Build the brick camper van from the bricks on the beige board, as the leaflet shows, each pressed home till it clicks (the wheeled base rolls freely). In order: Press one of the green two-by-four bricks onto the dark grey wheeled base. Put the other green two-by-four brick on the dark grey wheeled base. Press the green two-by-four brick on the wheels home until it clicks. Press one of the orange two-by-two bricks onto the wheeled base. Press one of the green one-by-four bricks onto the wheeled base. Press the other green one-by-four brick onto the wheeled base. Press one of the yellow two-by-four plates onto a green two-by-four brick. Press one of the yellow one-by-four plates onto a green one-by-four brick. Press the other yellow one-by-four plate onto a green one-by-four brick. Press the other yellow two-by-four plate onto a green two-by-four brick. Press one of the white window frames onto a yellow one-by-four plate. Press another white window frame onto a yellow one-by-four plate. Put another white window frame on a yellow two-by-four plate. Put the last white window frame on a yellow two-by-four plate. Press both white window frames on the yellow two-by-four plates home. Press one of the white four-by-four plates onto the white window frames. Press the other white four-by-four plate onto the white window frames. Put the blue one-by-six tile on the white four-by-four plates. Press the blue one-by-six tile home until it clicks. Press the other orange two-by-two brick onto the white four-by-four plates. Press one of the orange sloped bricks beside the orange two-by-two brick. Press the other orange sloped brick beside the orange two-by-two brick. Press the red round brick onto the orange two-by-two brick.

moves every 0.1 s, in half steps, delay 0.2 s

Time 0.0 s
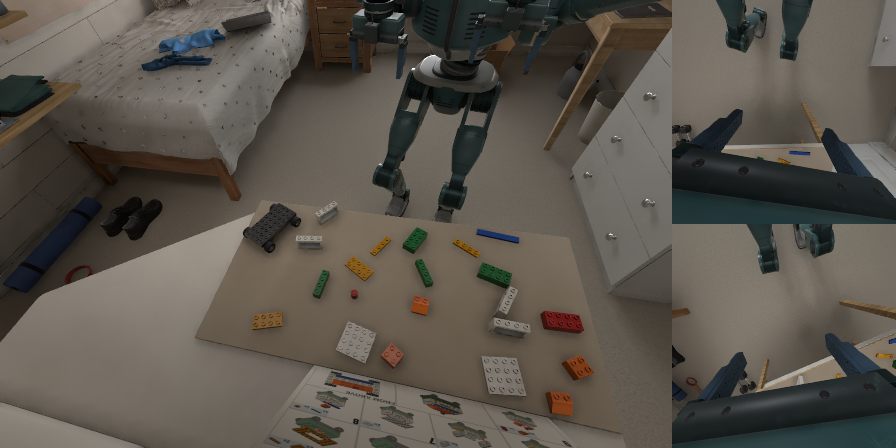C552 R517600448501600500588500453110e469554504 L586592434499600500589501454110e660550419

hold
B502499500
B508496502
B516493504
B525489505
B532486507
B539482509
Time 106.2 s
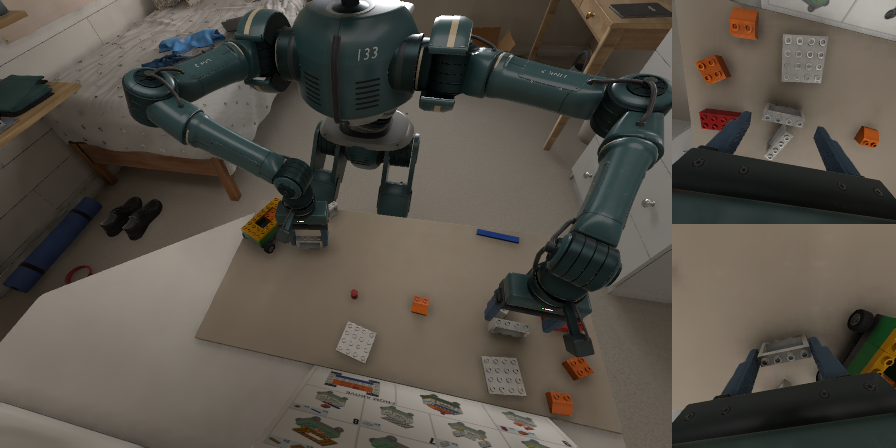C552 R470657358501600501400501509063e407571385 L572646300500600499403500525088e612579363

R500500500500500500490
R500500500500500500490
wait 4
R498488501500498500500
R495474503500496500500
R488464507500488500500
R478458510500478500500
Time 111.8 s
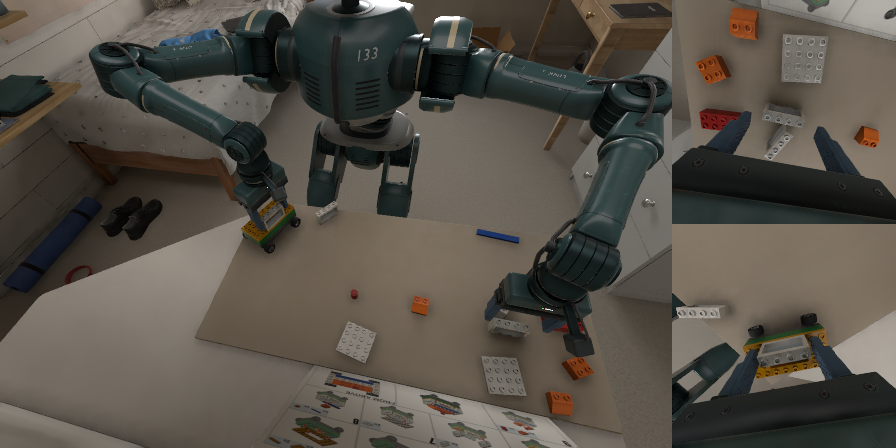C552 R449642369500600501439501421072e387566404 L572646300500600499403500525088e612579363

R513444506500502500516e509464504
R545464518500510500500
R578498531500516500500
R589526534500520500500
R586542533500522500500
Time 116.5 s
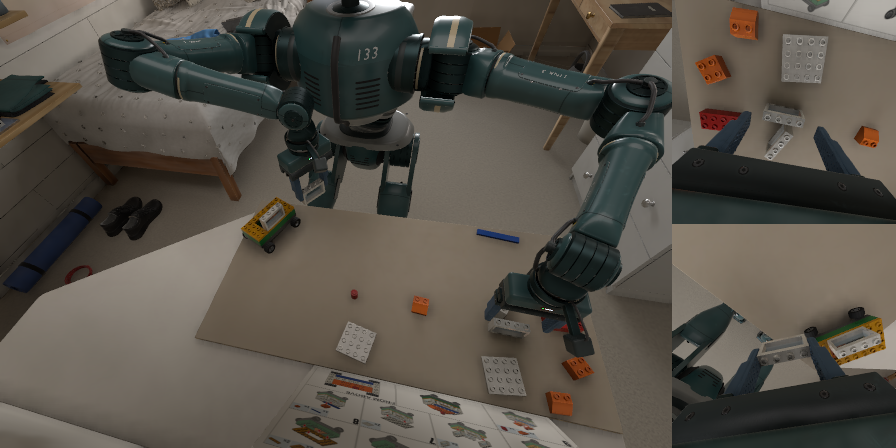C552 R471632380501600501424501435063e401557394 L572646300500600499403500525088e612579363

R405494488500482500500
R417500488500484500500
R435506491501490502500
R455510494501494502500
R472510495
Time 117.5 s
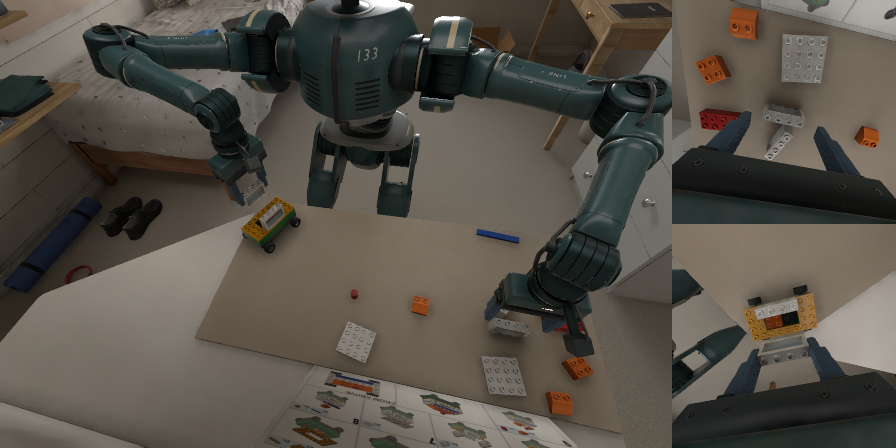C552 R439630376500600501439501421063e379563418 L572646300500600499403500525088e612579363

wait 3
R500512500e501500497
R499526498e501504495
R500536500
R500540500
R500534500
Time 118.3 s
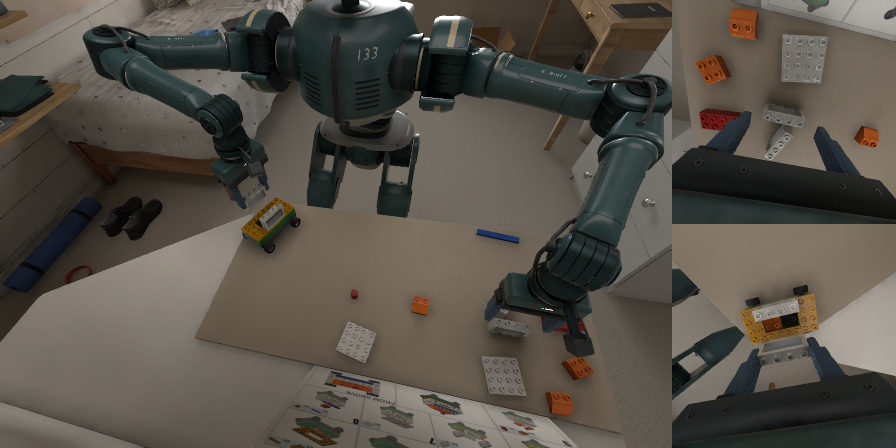C552 R439633376500600501438501421063e379563417 L572646300500600499403500525088e612579363

R500526500
R500518500
R500510500
R500504500
R502502499
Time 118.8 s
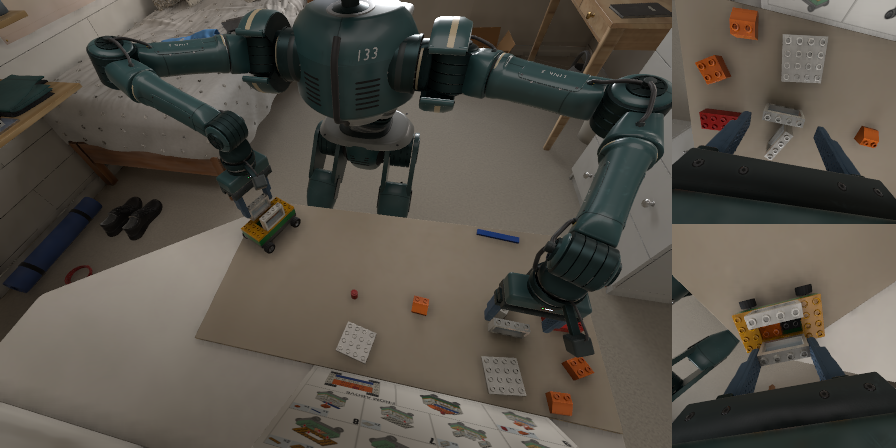C552 R439641376500600501439501421063e379567415 L572646300500600499403500525088e612579363

R500508500
R500514500
R500518500
R500518500
R500516500
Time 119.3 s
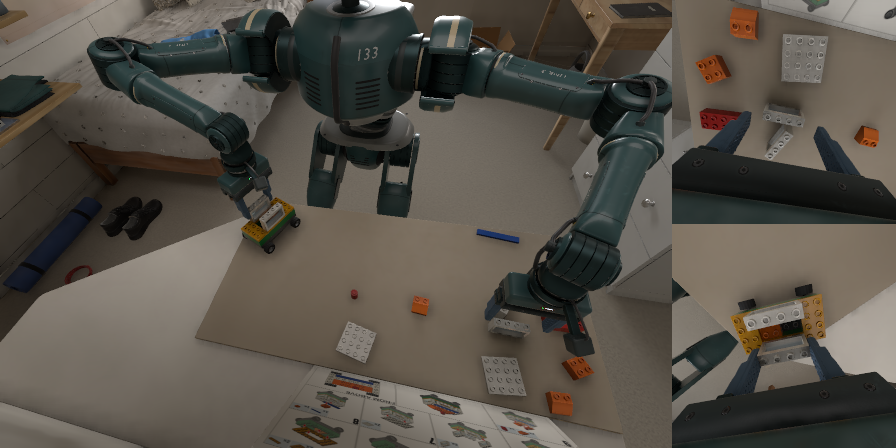C552 R439642376500600501439500421063e379568415 L572646300500600499403500525088e612579363

hold
R500510500
R501504502
R501502502
R500502500
hold
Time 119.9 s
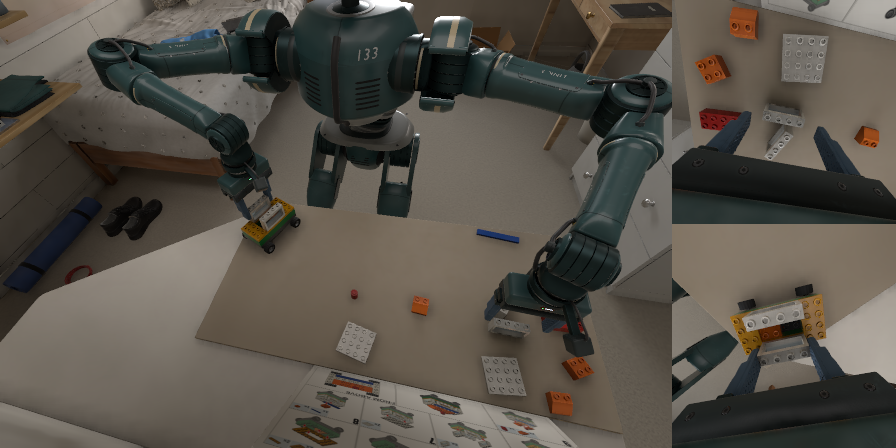C552 R439642376500600501439501421063e379568415 L572646300500600499403500525088e612579363

hold
hold
hold
R500502500500500500510
R500502500500500500509
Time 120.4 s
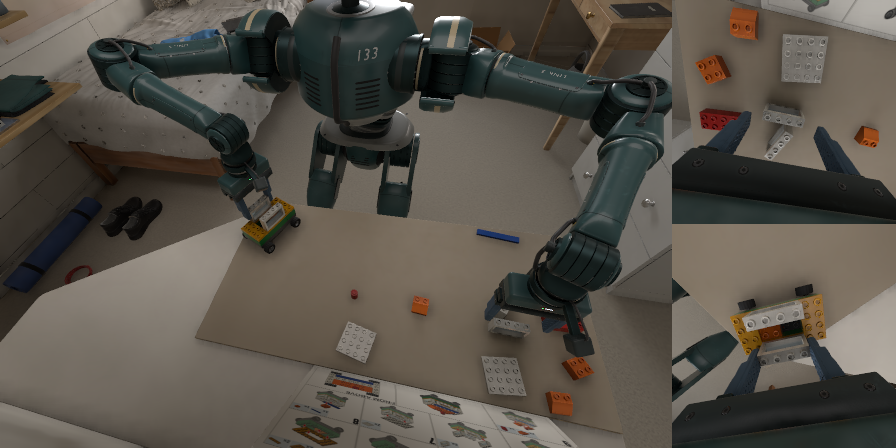C552 R439642376500600501439501421063e379568415 L572646300500600499403500525088e612579363

hold
hold
R500498500 L500502500
R500486500 L500514500
R498472501 L500528500500498500500
R496454505 L501536502
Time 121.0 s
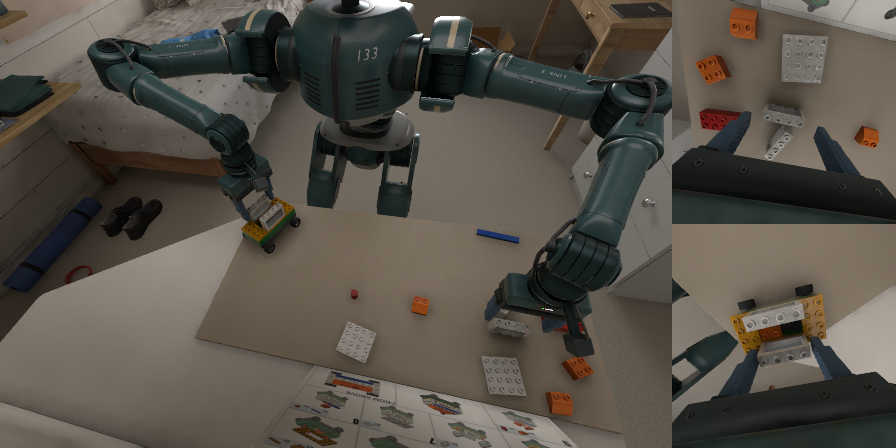C552 R439642376500600501439501421072e379568415 L572646300500600499403500525088e612579363

R488444511500502500500e490470531 L501534502500500500488
R461454532500506500500 L500526500
R431472553502512499497 L500516500500500500460
R418490566502516499500 L500506500499500498460
R417500568501518502500 L500500500499500498460
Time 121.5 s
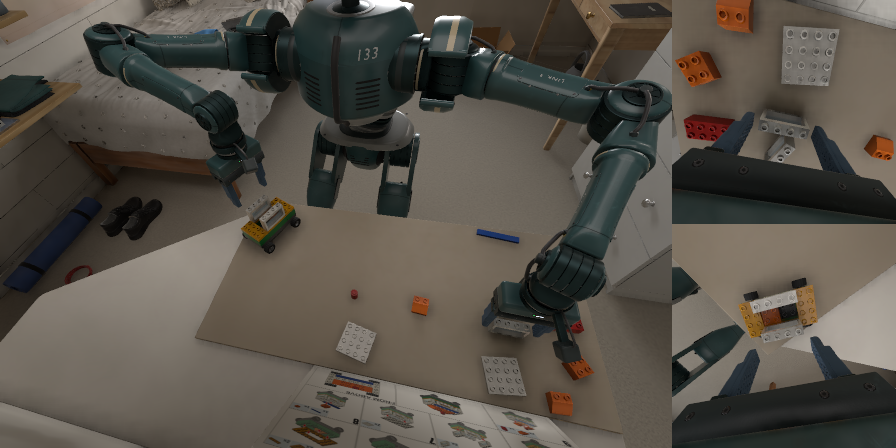C552 R435631380500600501437501423072e376563423 L572655300500600500403500524076e611581362

R418504566501520502500 L500500500500500500490
R416506567501522502500 L500500500501500502490
R416506567501522502500 L500500500500500500490
R418504566501520502500
R425504562501516502500
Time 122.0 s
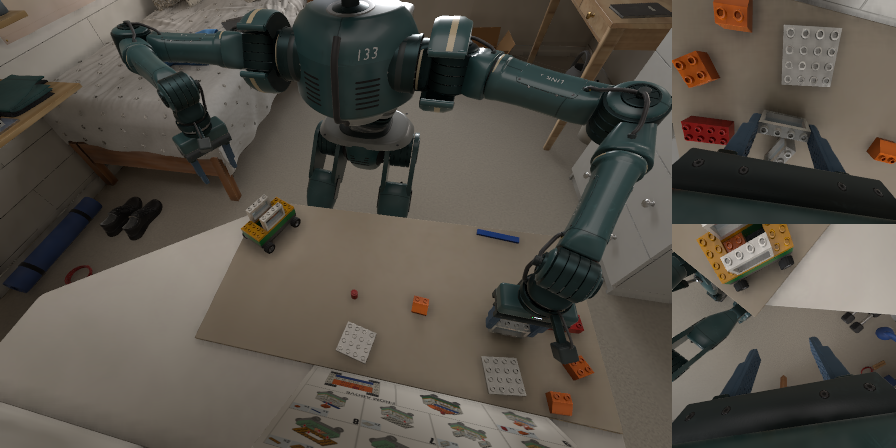C552 R413630398501600500424501435069e369575458 L572655300500600500403500524063e611581362

R434508554501514502500
R448512542501510502500e528540560
R461512529
R477512516500502500500
R488512507
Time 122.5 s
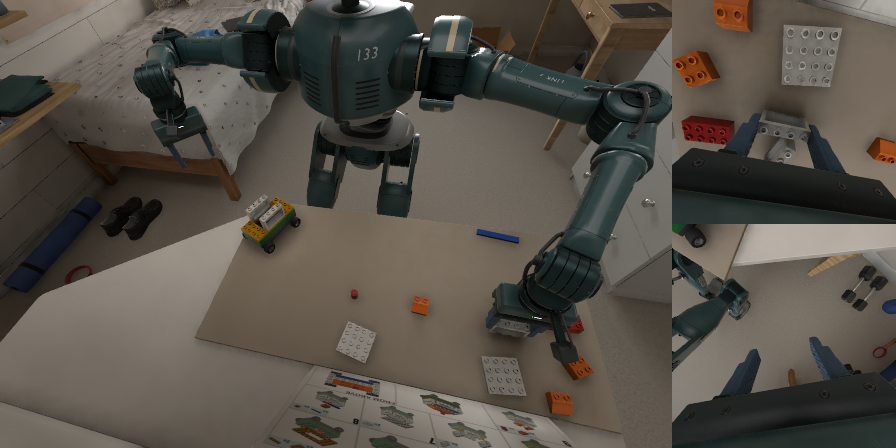C552 R395632413501600500415501447069e376589484 L572655300500600499403501524063e611581362

hold
hold
hold
L498486501
L497470502
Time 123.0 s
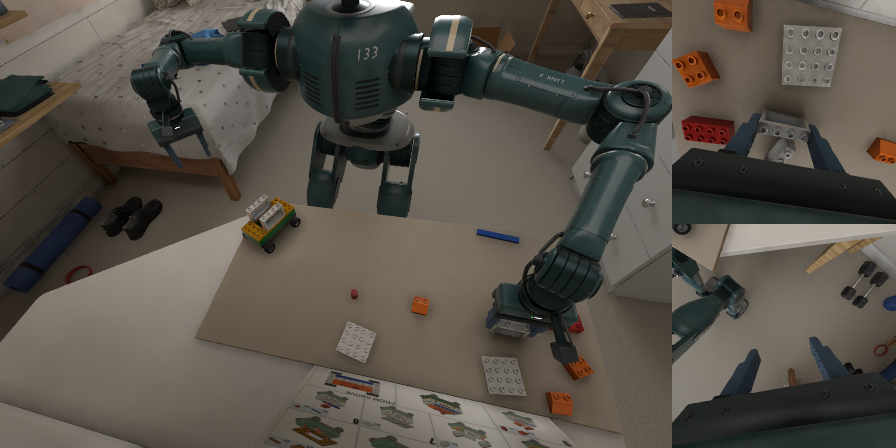C552 R391634415501600500415501447069e378591488 L572655300501600499403501524063e611581362

L493452504
L485438511
L467424523500502500500
L450418533500504500500e498474501
L435428544500504500500e493474495
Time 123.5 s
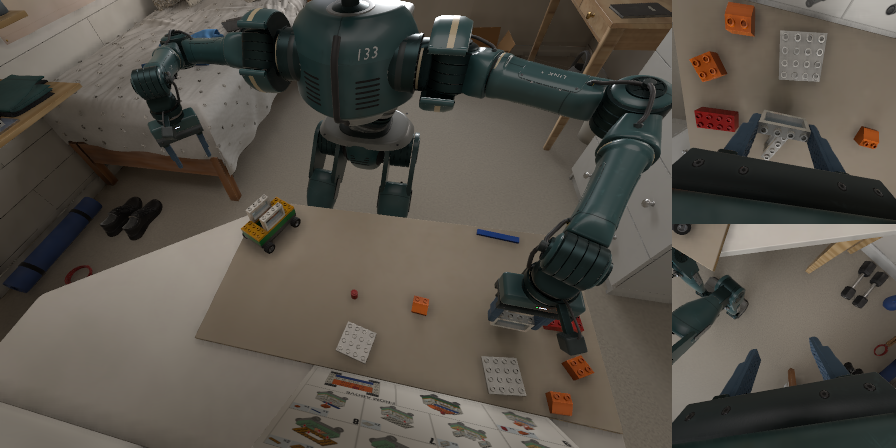C552 R391634415501600500415501447069e378591488 L570645302500600499403500524063e612579363

L423444551502506499500e486478487
L417460557502508499500e480482481
L414468559501508502500e476482479
L412478560501508502500e469478474
L410484561501508502500e458480467
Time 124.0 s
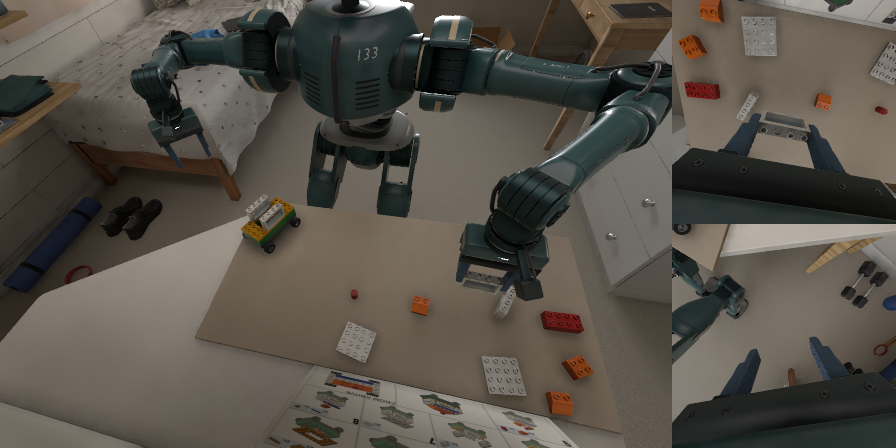C552 R391634415501600500415501447069e378591488 L551628314501600499404501529063e610573361

L410490561500510500500e454482464
L409494562501510502500e446482462
L409498562503510501500e439478461
L411500563503512501500
L410500561500512500500
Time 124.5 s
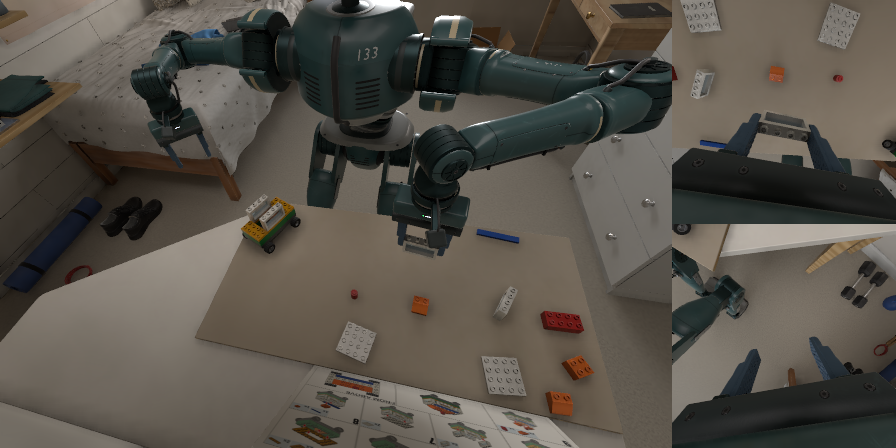C552 R391634415501600500415501447069e378591488 L526623331500600499407501537063e599567352

L410502561500510500500
L409504562501510502500
L410504561501510502500
L410504561501510502500
L409502562501510502500e396484491
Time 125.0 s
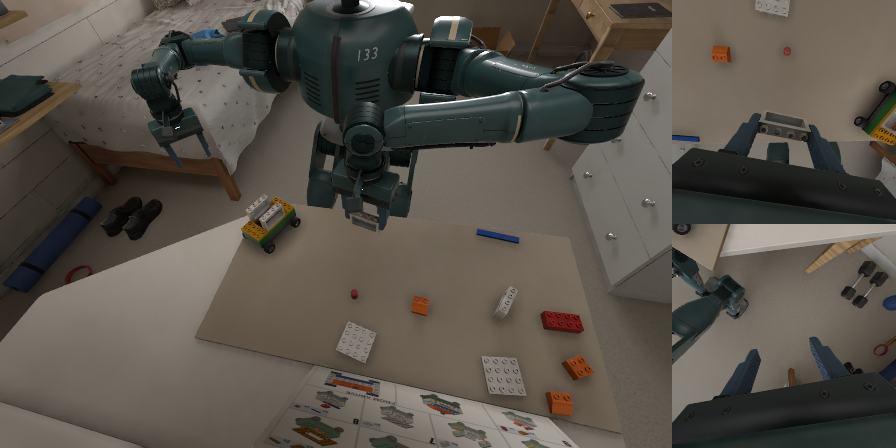C552 R391634415501600500415501447069e378591488 L501624348500600499412501547063e576562343

L410502561501510502500
L410502561500510500500
L409504559500508500500
L409504559501508502500
L419504556499506503500
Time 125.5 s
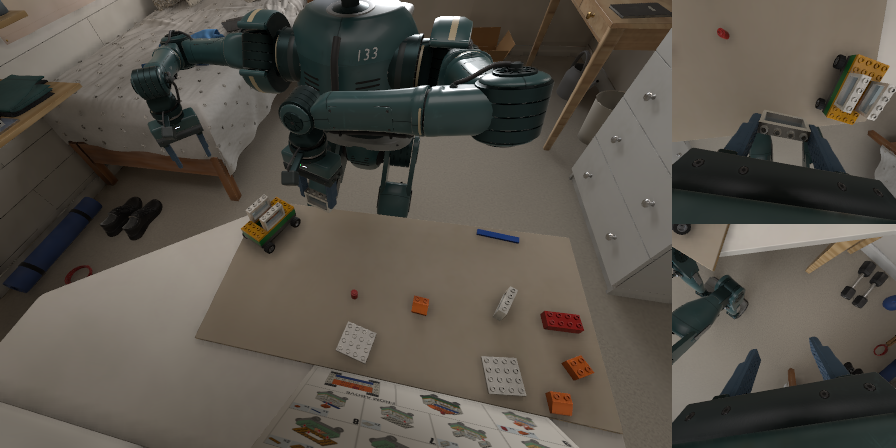C552 R391634415501600500415501447069e378591488 L476625365501600500416501555063e546559341

L428506548499506503500
L445508536
L459512526
L478512515
L490510506500502500500
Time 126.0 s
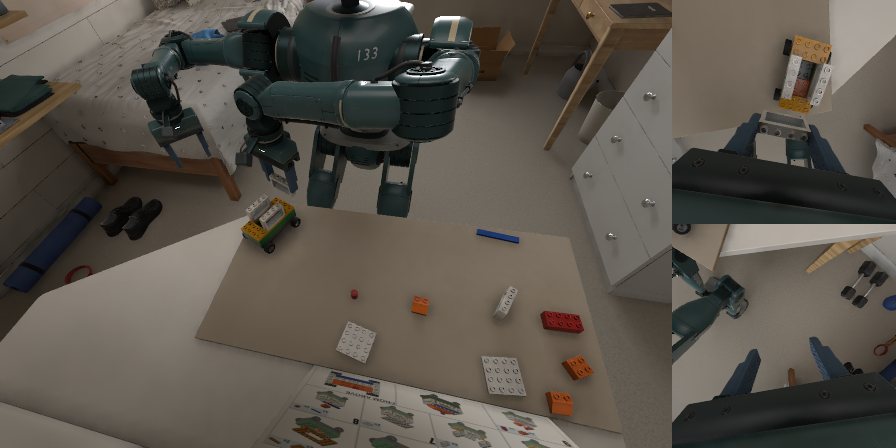C552 R391634415501600500415501447069e378591488 L455626380500600500420500560063e522560347

L497506502
hold
hold
hold
hold
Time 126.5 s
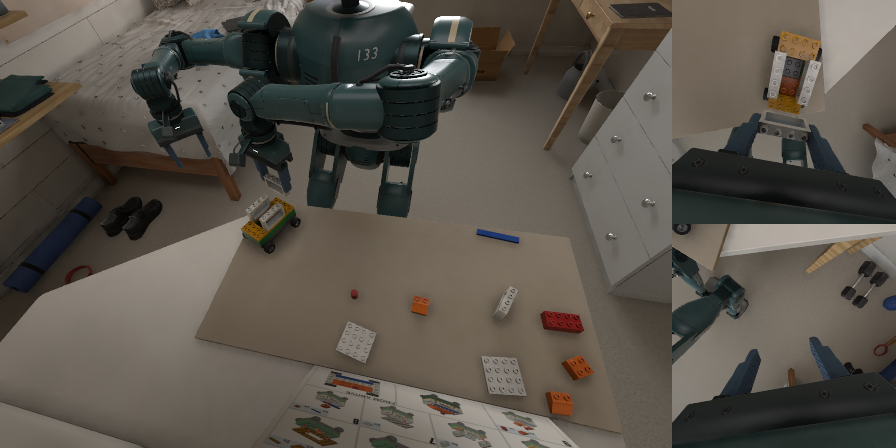C552 R391634415501600500415501447069e378591488 L452629382500600499420500560063e519562349

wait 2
L500512500
L500526500
L500536500
L500538500
L500534500
L500526500
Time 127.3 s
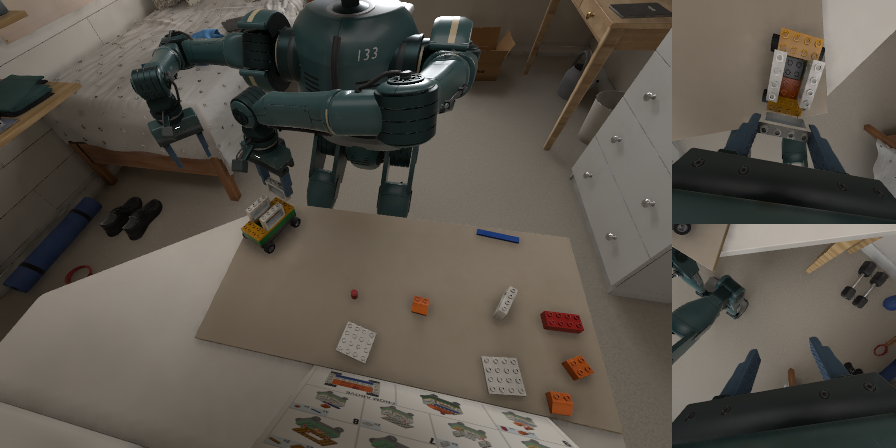C552 R391634415501600500415501447069e378591488 L452634382500600499420500560063e518564348

L500518500
L500512500
L500508500
L500506500
hold
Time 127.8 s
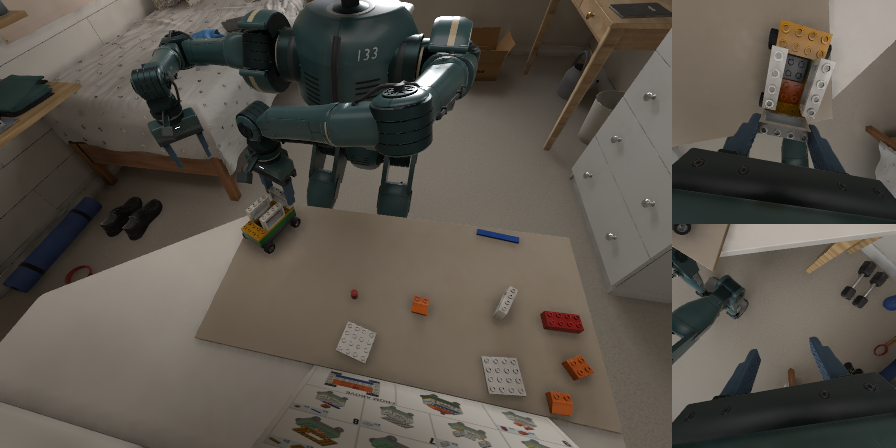C552 R391634415501600500415501447069e378591488 L452640382500600499420500560063e517567348

hold
L500504500
L500502500
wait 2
L500502500500500500510
L500502500500500500509
hold
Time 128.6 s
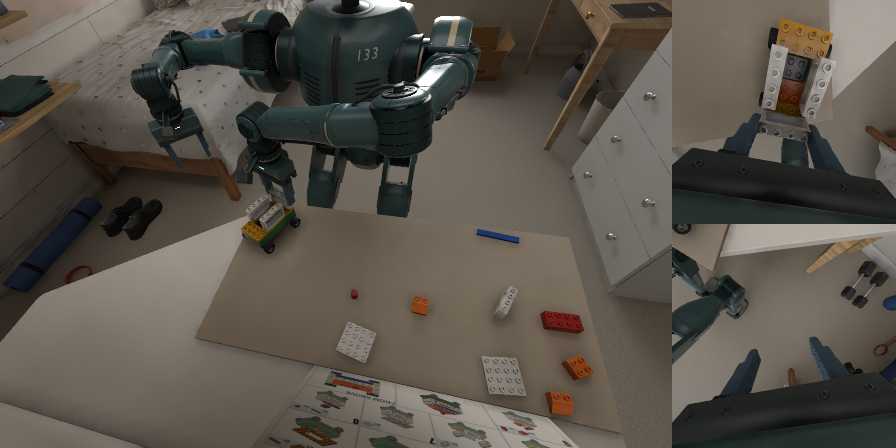C552 R391634415501600500415501447069e378591488 L452640382500600499420500560063e517568348

hold
L500492500
L500480500
L505466497
L514452492500498500500
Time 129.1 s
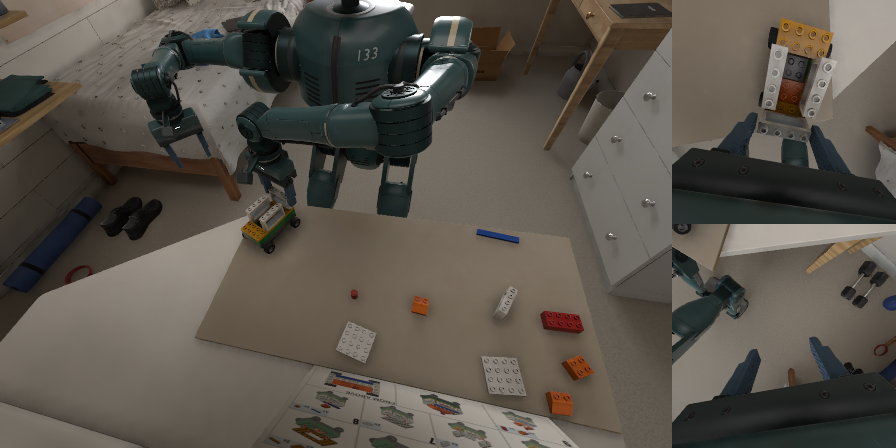C552 R391634415501600500415501447069e378591488 L452640382500600499420500560072e517567348

L533456481500492500516
L562476464500484500500
L582494455500478500500
L586504453500476500500
L584510454500474500500
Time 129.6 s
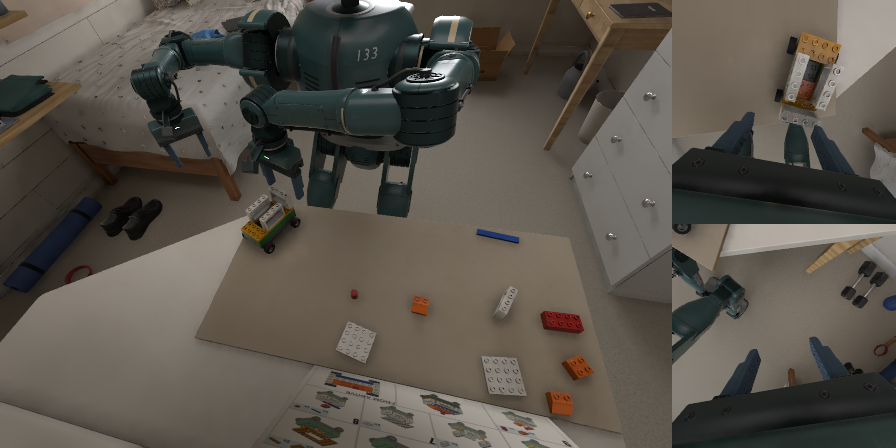C552 R391634416501600500415501447069e378591488 L460630377499600499417500555084e527562345

L584512454501472497500e591496487
L582510455501470497500e591496494
L580510454500468500500e592500500
L580510454500466500500
L581508456499466498500
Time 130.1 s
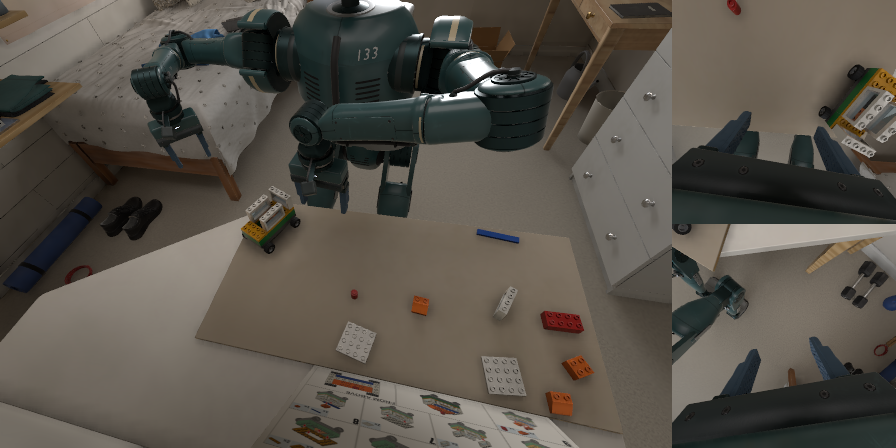C552 R391634415501600500415501447069e378591488 L483632364499600500405500532088e553561340

L579510457499466498500
L579510457499464498500
L579508457501464497500
L578508455500464500500
L578510455500464500500e577510537
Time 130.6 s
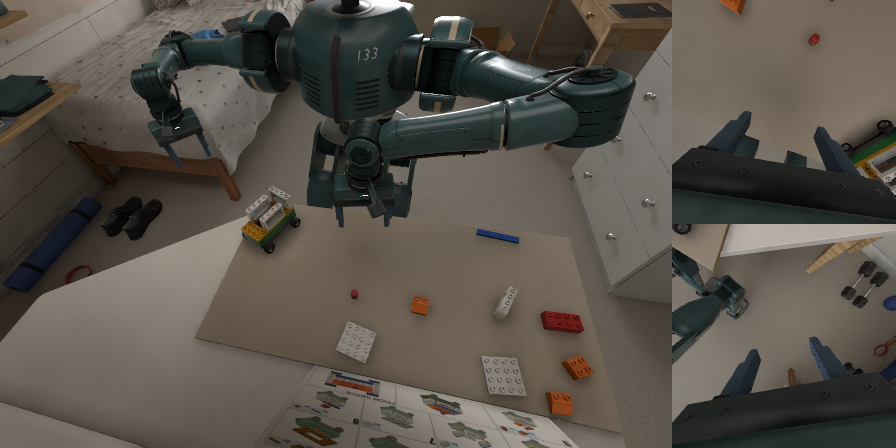C552 R391634415501600500415501447069e378592488 L505635352499600499400499499088e579563343

L579510457499466498500e570514538
L578510455499466498500e567518540
L578510455500464500500
L578508455500464500500
L581510456499466498500
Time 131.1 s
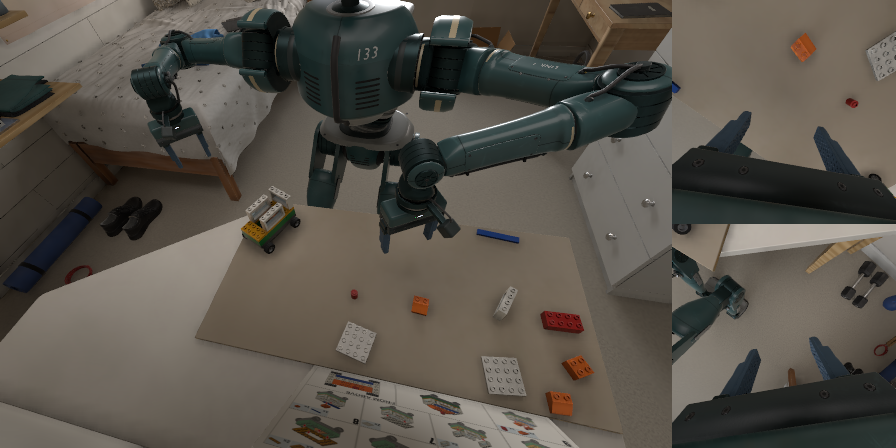C552 R391634415501600500415501447069e378591488 L527638339500600499406499466088e600568353

L581510453499468498500
L581510453499470498500
L581510453500472500500
L582510455500472500500
L580510454499476498500
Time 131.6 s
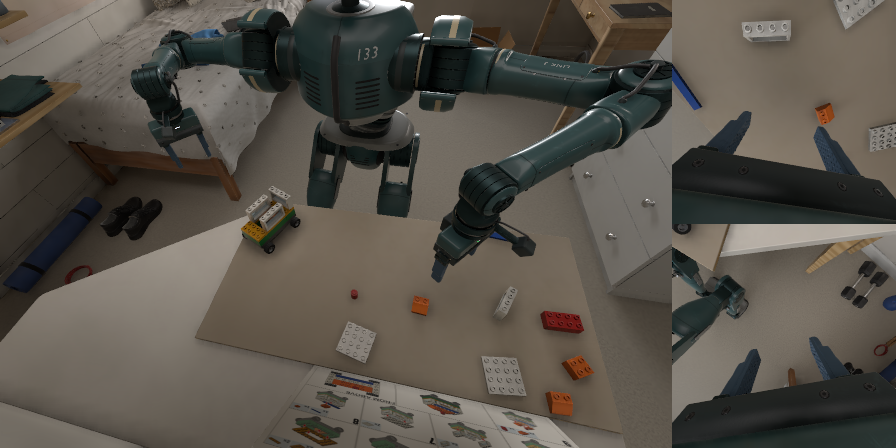C552 R391634415501600500415501447069e378591488 L550640327500600499422499438088e614574365

L571512459499480498500
L559514466500484500500
L545514474500490500500
L529514483499494498500
L514512492
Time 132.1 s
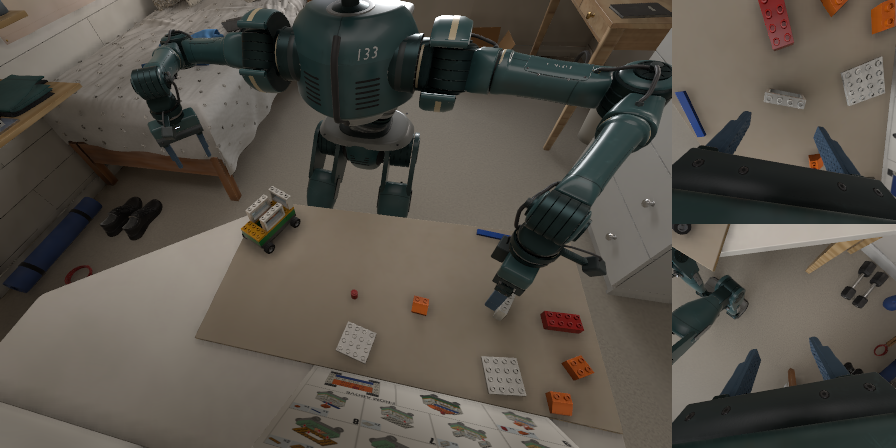C552 R391634415501600500415501447069e378591488 L570644315500600499437499422088e619578372

L505508497
hold
hold
hold
L498516501e495494496
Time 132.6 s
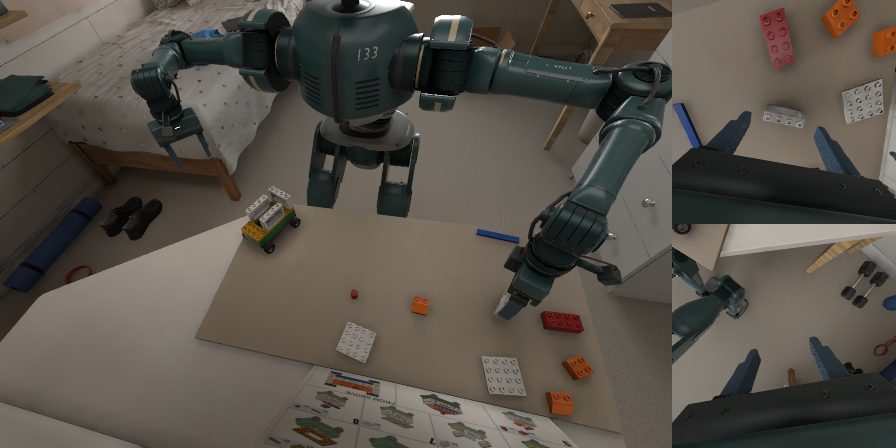C552 R391634415501600500415501447069e378591488 L575646313500600499439500421088e620579372

L498530501
R500500500 L498534501
L500536500500500500488
L500526500
L500514500
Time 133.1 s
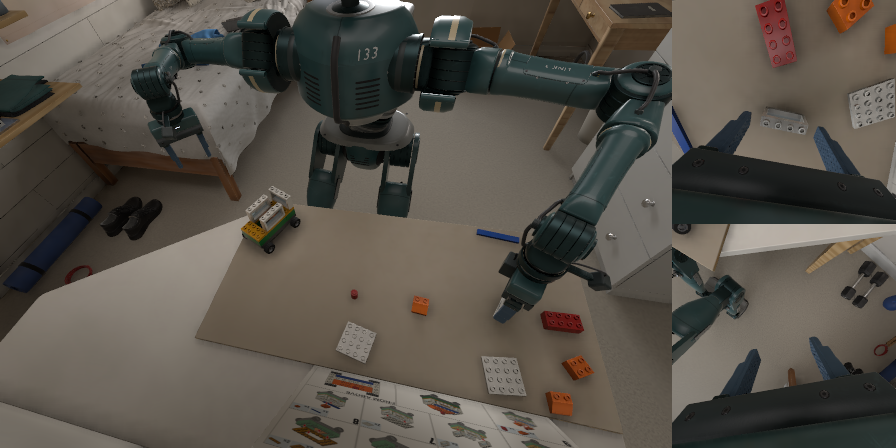C552 R391634415501600500415501447069e378591488 L574652313501600499439500421088e619578371

L500506500
hold
hold
L500500500500500500460
L500500500500500500460
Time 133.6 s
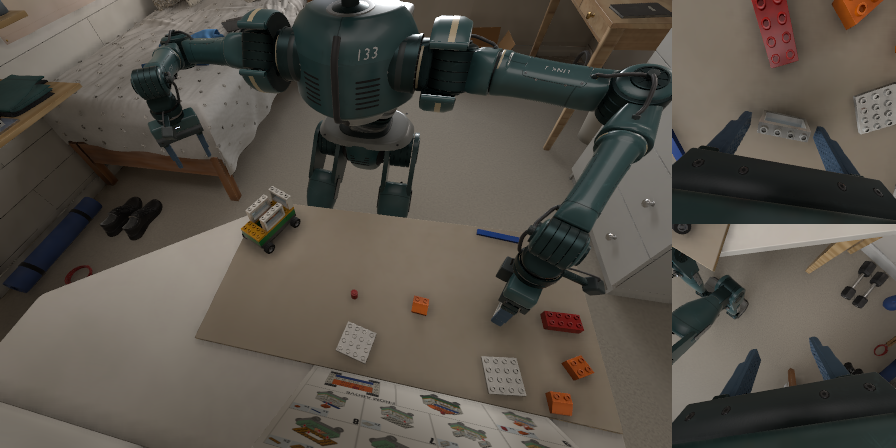C552 R391634415501600500415501447069e378591488 L574655313501600499439500421082e618579370

L500500500500500500460
L500500500500500500490
L500500500500500500490
L500500500500500500490
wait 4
L497488502
L490474503500502500500
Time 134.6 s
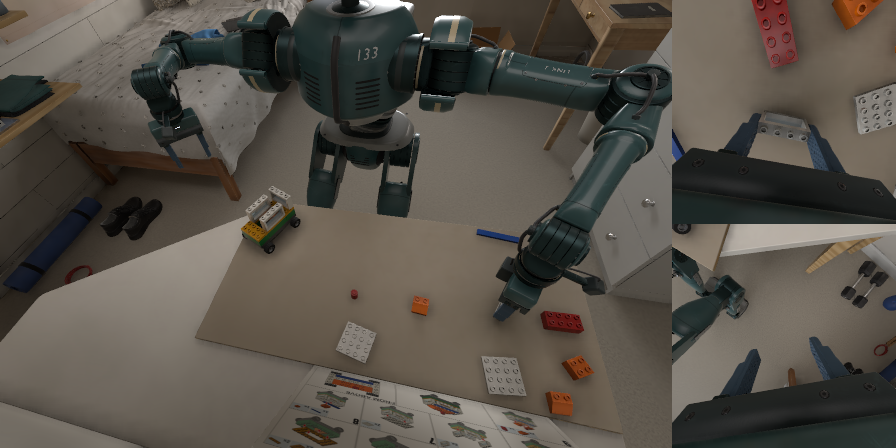C552 R391634416501600500415501447069e378591488 L574655313501600499439500421063e618579370

L474466508500506500500
L455464514500508500500
L432468523500514500500
L415474528501520502500
L410480531501524502500e466478462
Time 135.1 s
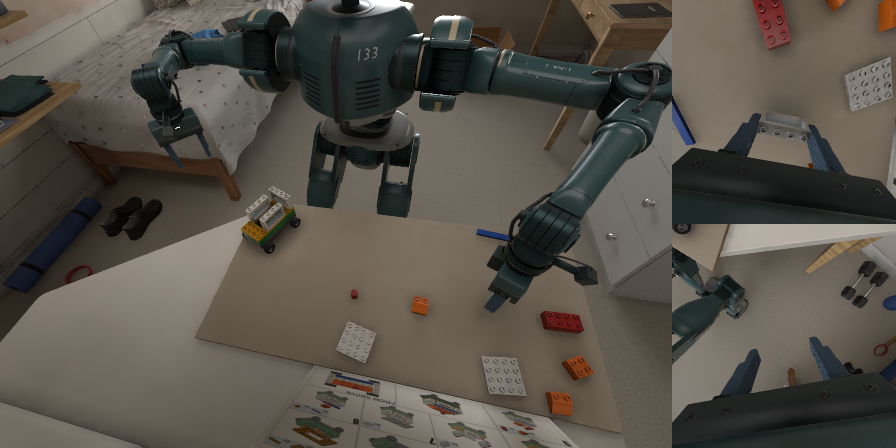C552 R391634415501600500415501447069e378591488 L567648315500600498435499424063e618578370

L410484531500526500500
L409484530500528500500
L410486531503530501500
L411486530501530502500
L411486530500532500500e440478456
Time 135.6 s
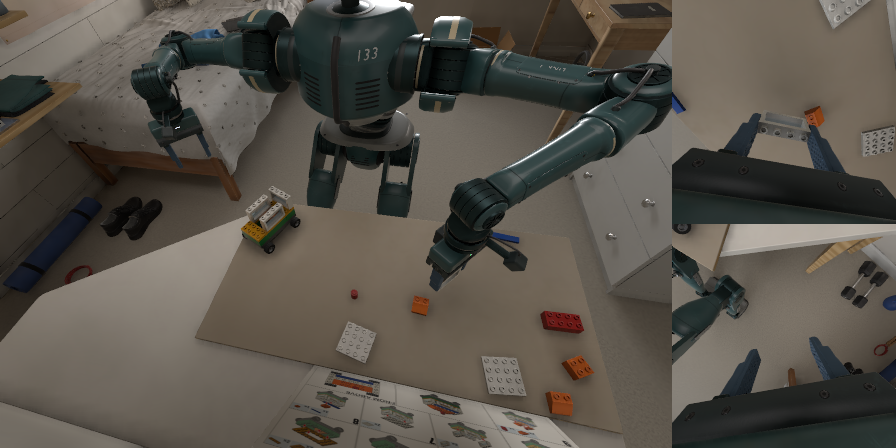C552 R391634416501600500415501447069e378592488 L542643324500600499418500442063e608572359

L411486530500534500500e434476457
L412486528500534500500e431480461
L413486529501534502500e427482466
L413486529501534502500e426488468
L415486528500534500500e424490472
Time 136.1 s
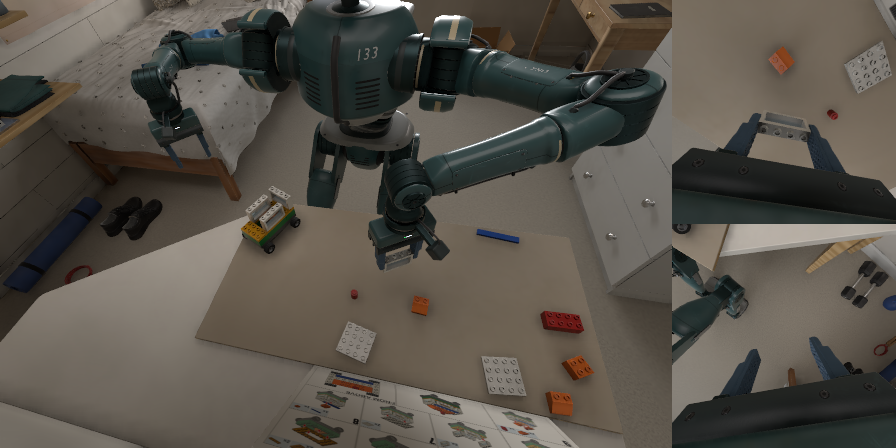C552 R391634416501600500415501447069e378591488 L517639332500600499404500471063e591567347

L414486527500534500500e422492476
L412486528499536503500e418490482
L413486529499534503500
L412486528500534500500
L412486528500534500500
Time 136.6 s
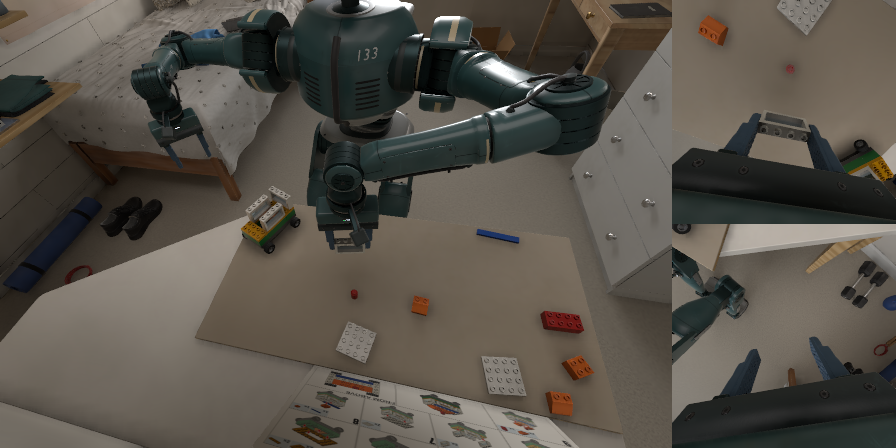C552 R391634415501600500415501447069e378591488 L493635340500600499400500504063e569564340

L411486530500532500500
L411486530501532502500
L410486529499530503500
L410484529498528501500
L409484530500528500500
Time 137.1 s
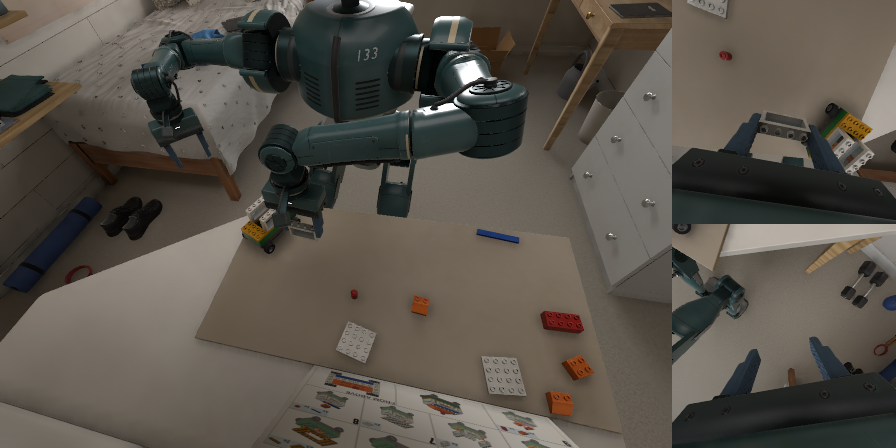C552 R391634415501600500415501447069e378592488 L468631348500600499406500535063e544563340

L409486530501526502500
L415490528499522503500
L424492525498516501500
L442498520498512501500
L457504513499508503500
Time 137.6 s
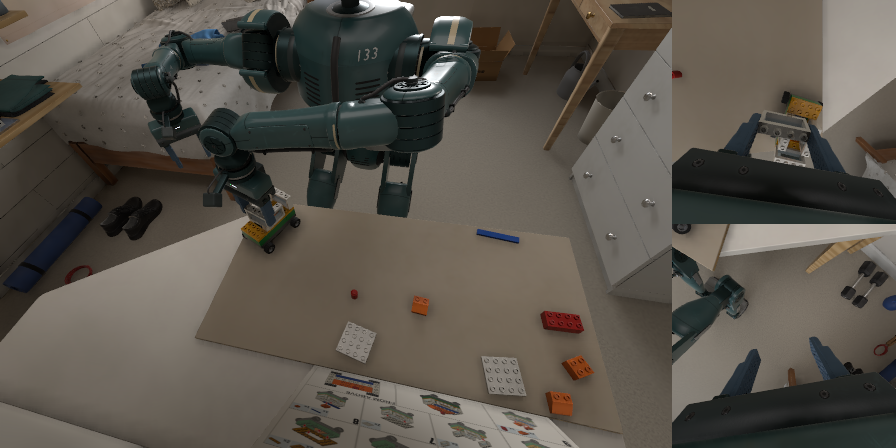C552 R391634415501600500415501447069e378592488 L444627357499600499417500556063e520565347

L474508508501504502500
L489508504500502500500
L496506500
hold
hold
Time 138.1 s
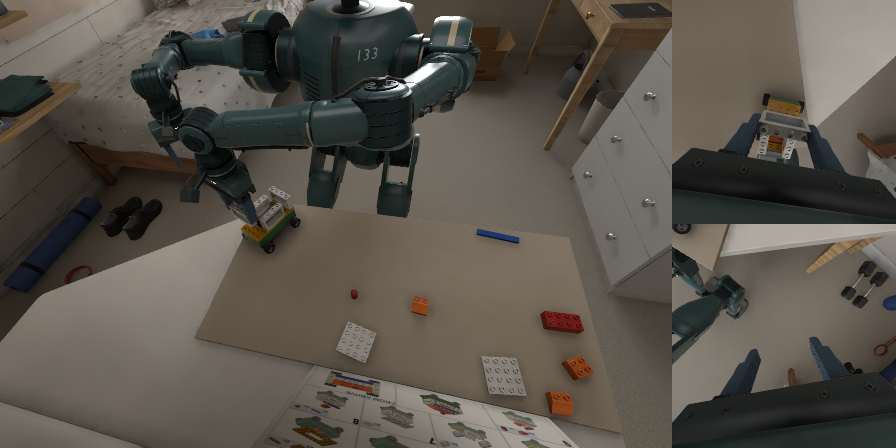C552 R391634415501600500415501447069e378592488 L435628359499600499420500560063e511567352

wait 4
L502510499
L502524499
L499536498
L500540500
L500534500
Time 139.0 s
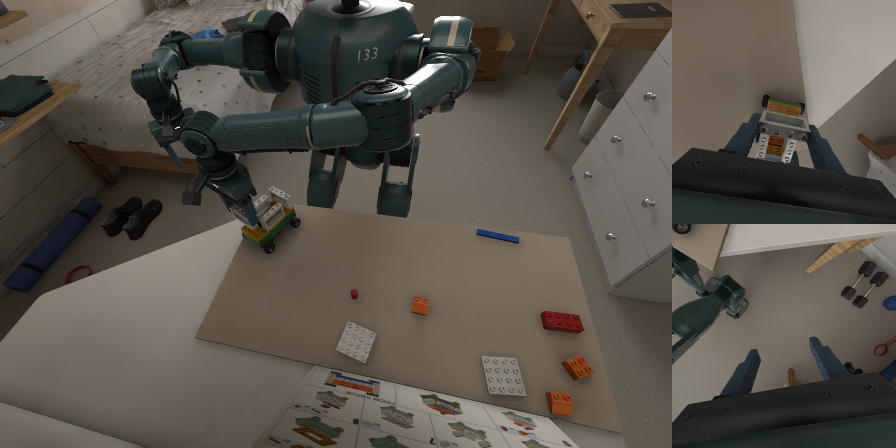C552 R391634416501600500415501447069e378592488 L435631359499600499420500560063e510568352

L500526500
L500518500
L500510500
L500506500
L500506500
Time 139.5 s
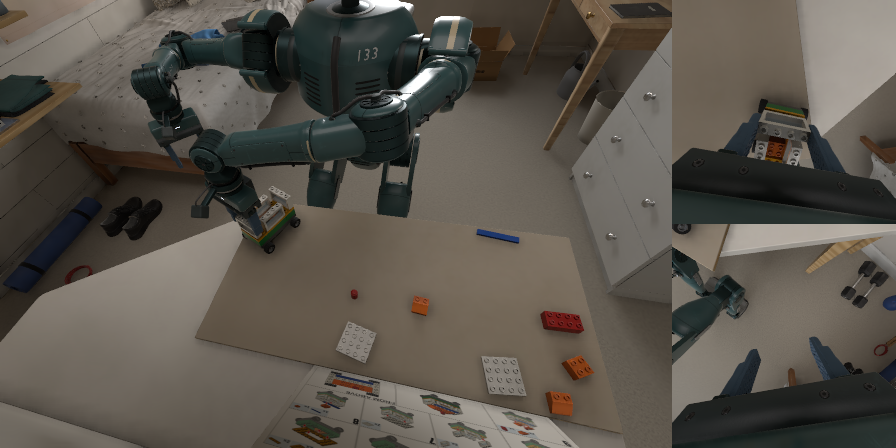C552 R391634415501600500415501447069e378592488 L435639359499600499420500560063e510573352

hold
hold
L500502500
hold
L500500500
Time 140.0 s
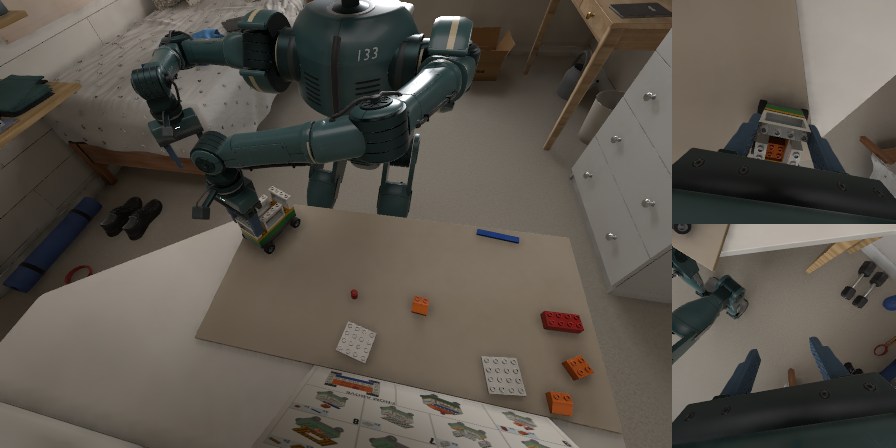C552 R391634416501600500415501447069e378592488 L435640359499600499420500560063e510573352

hold
hold
L500500500500500500510
L500500500500500500509
hold
hold
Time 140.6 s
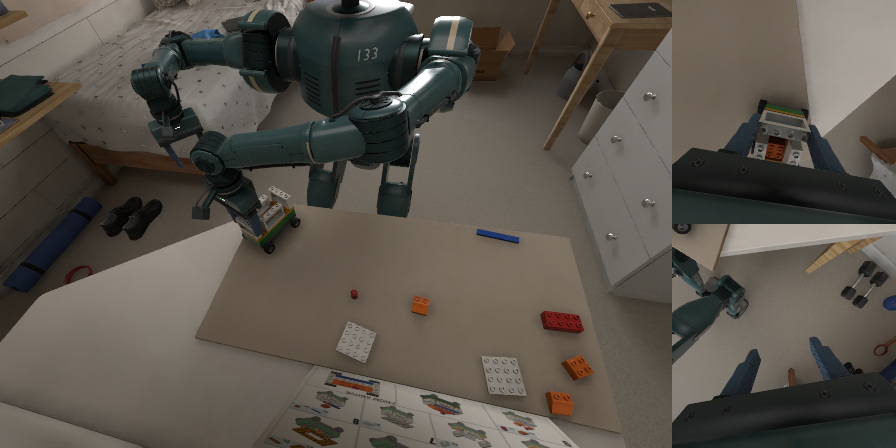C552 R391634416501600500415501447069e378592488 L435640359499600499420500560067e510573352

L500494500
L500480500
L501468502500506500500
L506462506500516500500
L509466511500534500529
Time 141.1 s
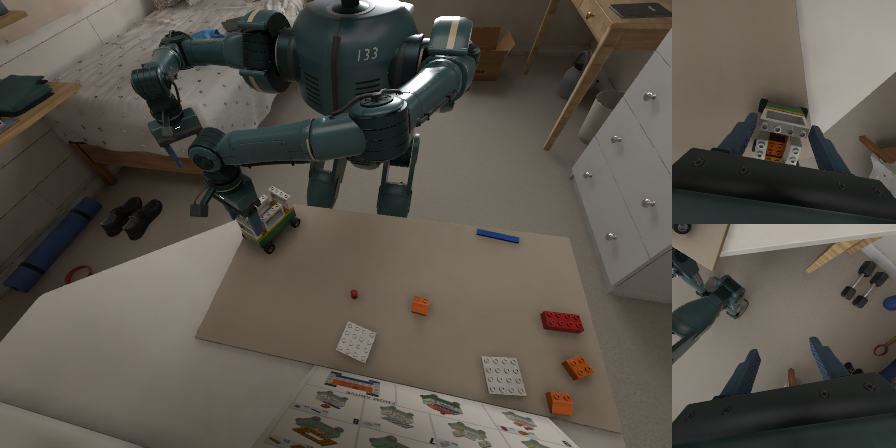C552 R391634415501600500415501447069e378592488 L435637359499600499420500561072e510572352

L511478515500556500500
L513488518500570500500
L514494517502572499500
L512496516502572499500
L511498515500574500500
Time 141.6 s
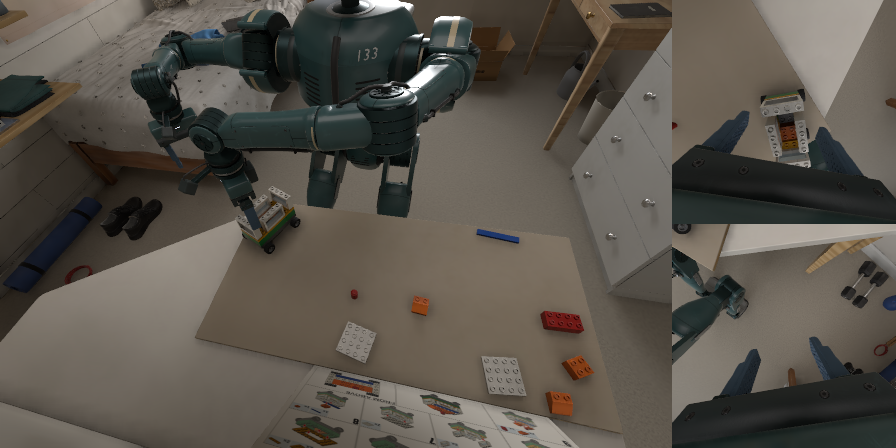C552 R391634415501600500415501447069e378592488 L438631363499600499456500590098e512569351

L511498515500574500500
L511498515500574500500
L511500515500570500500
L512502514500562500500
L511504515500550500500
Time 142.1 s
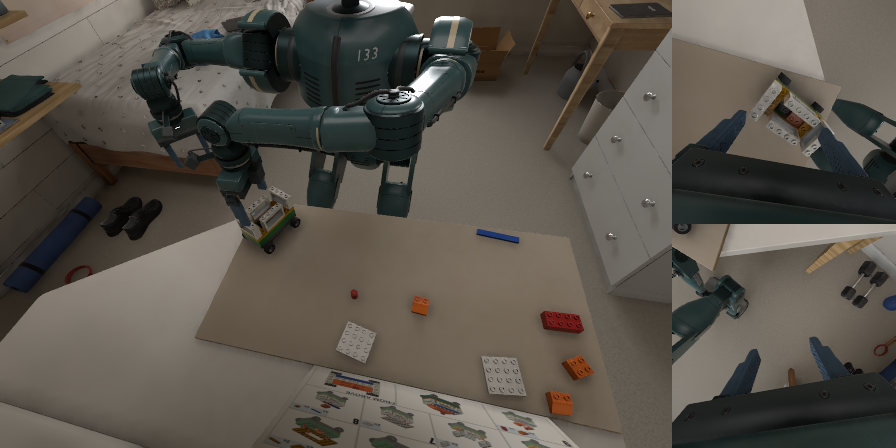C552 R391634415501600500415501447069e378592488 L441630367499600500525501597101e514570349

L509506511500538500500
L507508508500524500500
L503508505500514500500
L502506503
L501504502
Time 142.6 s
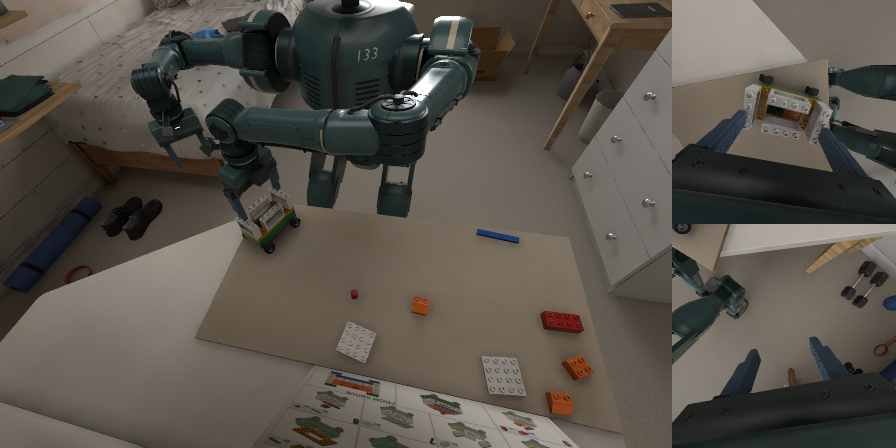C552 R391634415501600500415501447069e378592488 L444632370499600500559501581101e516571348

hold
hold
hold
L500506500
L500512500
L500514500
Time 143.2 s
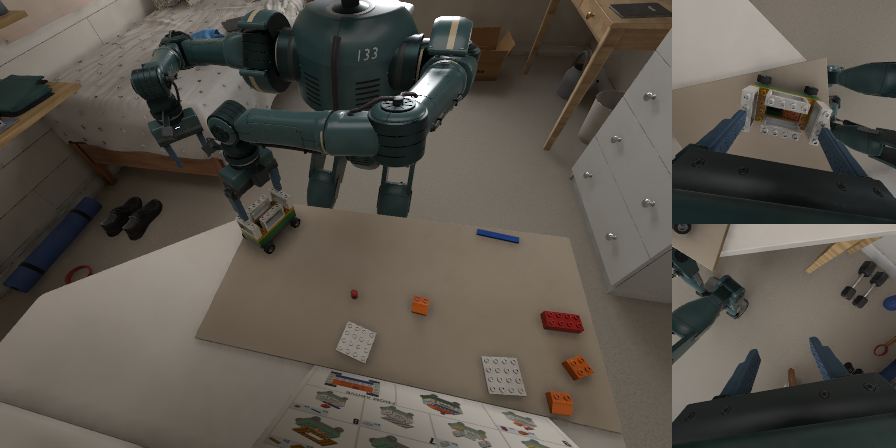C552 R391634416501600500415501447069e378592488 L444632370499600500560501580101e516572348

L500512500
L500512500
L500516500
L500522500
L500528500
